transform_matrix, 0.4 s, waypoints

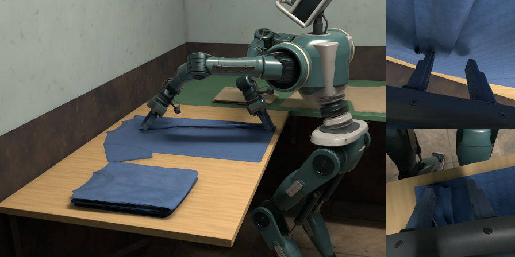R 174 106 831, -47 -17 -87, -35 94 0, 45. L 616 392 831, 41 49 -77, -76 65 1, 45. Base. Camera -772 1792 1489, 59 -74 -33, -79 -62 -3
right matrix: -0.811 -0.352 -0.468 0.174 -0.307 0.936 -0.172 0.106 0.499 0.004 -0.867 0.831; gripper: 0.045
left matrix: -0.506 -0.756 0.415 0.616 -0.580 0.654 0.485 0.392 -0.638 0.005 -0.770 0.831; gripper: 0.045
base: 0.000 0.000 0.000

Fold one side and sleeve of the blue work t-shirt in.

right matrix: -0.810 -0.351 -0.470 0.159 -0.306 0.936 -0.171 0.157 0.500 0.005 -0.866 0.862; gripper: 0.050
left matrix: -0.506 -0.756 0.415 0.596 -0.579 0.655 0.485 0.462 -0.639 0.005 -0.769 0.859; gripper: 0.050
